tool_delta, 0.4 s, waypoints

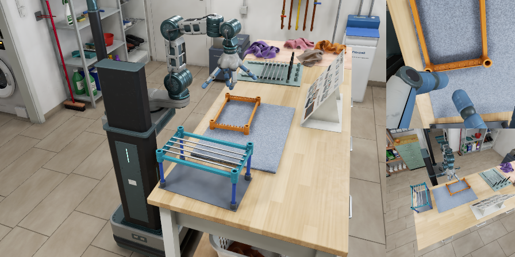R 141 694 1422, 0 100 0, 28 0 -96, 14, tips 0 -17 158, 124 0 138, 0 16 157, -124 0 138. Base. Camera 1812, -2 55 84, 100 4 0

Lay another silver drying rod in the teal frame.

R578376545501500468501t500500500i500500500m500501500r500500500 B500500500
